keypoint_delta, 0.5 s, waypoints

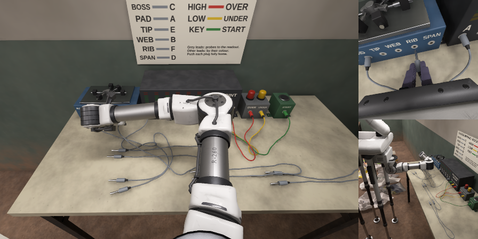R -262 512 530, 0 74 68, 100 -1 1, 13. Base. Head 20 44. Camera 1364, 0 69 72, 100 0 0

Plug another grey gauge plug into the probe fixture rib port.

R498496525514503497490503497 B500500500
